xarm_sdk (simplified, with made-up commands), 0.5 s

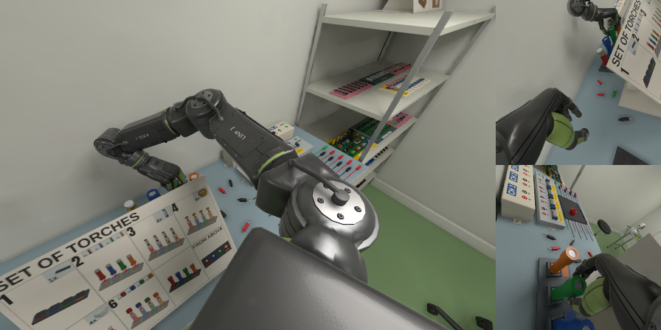R 491 -281 128, -2 1 -100, -87 -49 1, 31, tips 15 23 124, 24 70 126, 6 68 125, -10 42 58, -21 41 53. L 557 196 232, 0 0 -100, -50 87 0, 13, tips 15 -27 124, 15 -66 125, 7 -44 74, -10 -40 66, -21 -39 60. Base. Head -59 44. Camera 67 -70 619, 37 -62 -70, -86 -51 0
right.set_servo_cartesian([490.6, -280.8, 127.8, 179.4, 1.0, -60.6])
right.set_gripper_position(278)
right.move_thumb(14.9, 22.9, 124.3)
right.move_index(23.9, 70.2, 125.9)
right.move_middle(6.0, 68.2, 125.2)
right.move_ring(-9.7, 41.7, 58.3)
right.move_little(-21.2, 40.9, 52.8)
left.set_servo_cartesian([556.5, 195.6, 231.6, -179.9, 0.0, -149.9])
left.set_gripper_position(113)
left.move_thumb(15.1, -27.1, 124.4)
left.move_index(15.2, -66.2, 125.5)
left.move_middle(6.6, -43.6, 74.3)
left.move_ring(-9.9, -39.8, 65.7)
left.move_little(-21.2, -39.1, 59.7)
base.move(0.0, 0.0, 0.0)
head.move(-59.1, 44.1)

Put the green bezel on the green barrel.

right.set_servo_cartesian([490.8, -281.9, 127.5, 179.7, 0.6, -36.6])
right.set_gripper_position(384)
right.move_thumb(14.8, 17.4, 124.3)
right.move_index(23.3, 76.4, 125.9)
right.move_middle(6.0, 75.5, 125.3)
right.move_ring(-9.6, 40.7, 60.9)
right.move_little(-21.0, 40.3, 54.8)
left.set_servo_cartesian([556.9, 195.2, 231.4, -179.9, -0.1, -149.9])
left.set_gripper_position(110)
left.move_thumb(15.5, -27.3, 124.4)
left.move_index(14.7, -65.7, 125.3)
left.move_middle(6.5, -43.7, 74.3)
left.move_ring(-10.0, -39.9, 65.7)
left.move_little(-20.9, -39.0, 59.7)
head.move(-59.0, 44.1)
